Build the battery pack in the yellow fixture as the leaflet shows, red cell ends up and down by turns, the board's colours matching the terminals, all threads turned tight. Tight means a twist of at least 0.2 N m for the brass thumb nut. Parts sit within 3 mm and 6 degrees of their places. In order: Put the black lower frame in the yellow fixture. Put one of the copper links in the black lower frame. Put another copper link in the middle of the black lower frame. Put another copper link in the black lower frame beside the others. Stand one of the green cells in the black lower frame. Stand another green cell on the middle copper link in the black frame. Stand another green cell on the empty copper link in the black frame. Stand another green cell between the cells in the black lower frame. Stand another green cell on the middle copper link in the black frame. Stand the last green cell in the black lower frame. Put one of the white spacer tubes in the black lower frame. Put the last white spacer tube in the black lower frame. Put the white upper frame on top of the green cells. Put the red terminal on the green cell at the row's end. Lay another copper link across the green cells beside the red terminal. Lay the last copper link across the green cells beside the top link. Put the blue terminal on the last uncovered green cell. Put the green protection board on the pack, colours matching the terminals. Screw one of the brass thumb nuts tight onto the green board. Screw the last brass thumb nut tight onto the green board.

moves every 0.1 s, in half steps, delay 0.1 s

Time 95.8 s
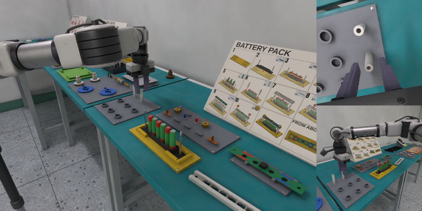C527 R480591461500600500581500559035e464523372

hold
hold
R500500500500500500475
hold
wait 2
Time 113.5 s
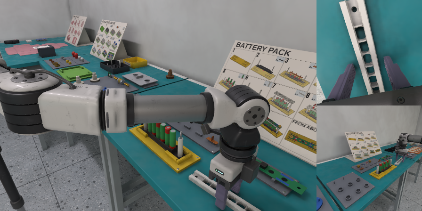C527 R536603333500600500573500568052e445538330

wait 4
R500500500500500500492
hold
hold
R500480500
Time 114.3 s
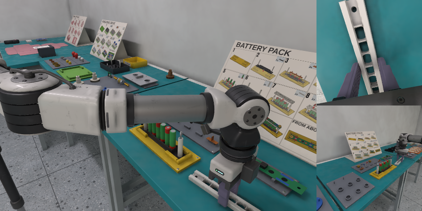C527 R536603333500600500573500568032e445538330

R500456500
R500426502
R495408507
R478406530
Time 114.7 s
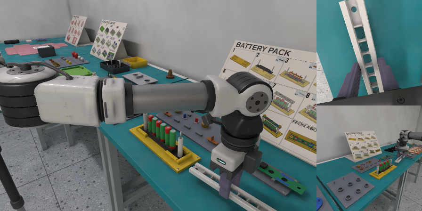C527 R536594333501600500573500568032e445533329

R458422557500502502500
R444454581500504502500
R433482595502506500500e464492467
R429496602502508500500
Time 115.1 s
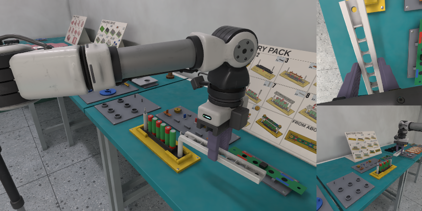C527 R528578344501600499574500567032e440524325

R429498602502508500500
R429496602500508502500
R430496601500508502500
R436498591502508500500
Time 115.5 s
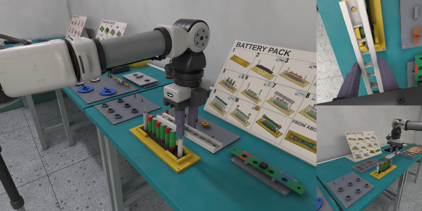C527 R513576366501600499578500563032e435523321

R446500579502506500500
R460504560
R472508541
R486510522
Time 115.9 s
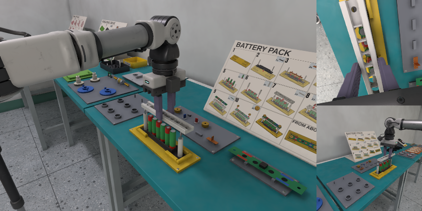C527 R501576383501600499580500560032e435521321

R495508507
R500504502
hold
hold
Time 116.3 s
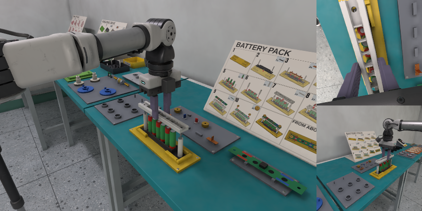C527 R499578386501600500580500560032e435521321

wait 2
R500502500500502500500
R500506500
R502508500
R502508500
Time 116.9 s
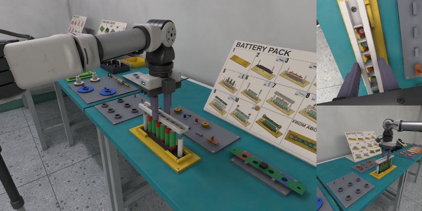C527 R499578386501600500581500559032e436522321

R500510500
R500510500
R500510500
R500508500
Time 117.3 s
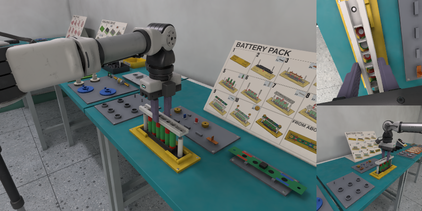C527 R500581386501600500581500559032e436523321

R500508500
R500508498
R500510500
R500510500
